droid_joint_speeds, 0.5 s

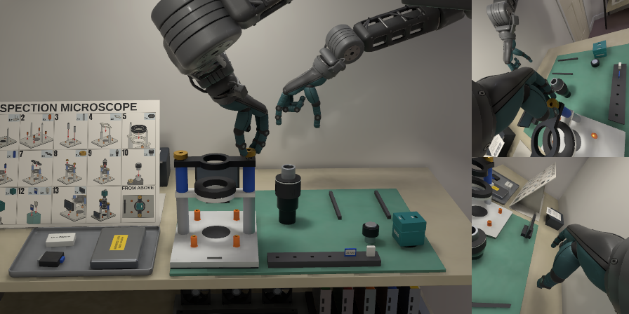R joints 30 49 -69 107 20 -46 45, 458 -149 198, 0 0 -100, 91 42 0, 54, tips 15 -1 124, 15 94 125, 6 43 74, -10 41 66. L joints 44 53 -81 105 87 -44 -56, 386 131 221, 3 0 -100, 7 100 0, 20, tips 16 -27 124, 24 -61 125, 6 -64 125, -10 -43 56. Torso joints 626. Base. Camera -453 1187 701, 60 -72 -35, -77 -64 -1

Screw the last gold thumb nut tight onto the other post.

[0.00, 0.00, 0.00, 0.00, 0.00, 0.00, 0.00, 0.43, 0.000, 0.000, 0.000, 0.000, 0.000, 0.000, 0.000, 0.000, 0.000, 0.000, 0.000, 0.000, 0.18, -0.33, -0.02, -0.41, 0.35, -0.83, -1.24, 0.94, 0.000, 0.000, 0.000, 0.000, 0.000, 0.000, -0.001, 0.002, 0.000, 0.000, 0.000, 0.000, 0.000, 0.000, 0.000, 0.000]
